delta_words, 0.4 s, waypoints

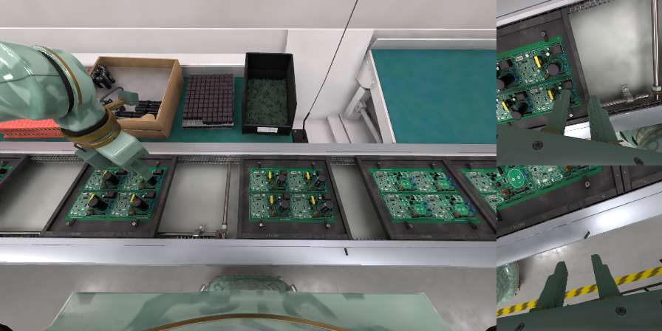R 817 348 -1, 0 100 0, 100 0 -10, 34. L -243 323 192, 0 100 1, 88 0 -48, 25. Base. Head 0 57. Camera 497, 0 84 54, 100 0 0

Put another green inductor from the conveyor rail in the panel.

R right 0 B505396500
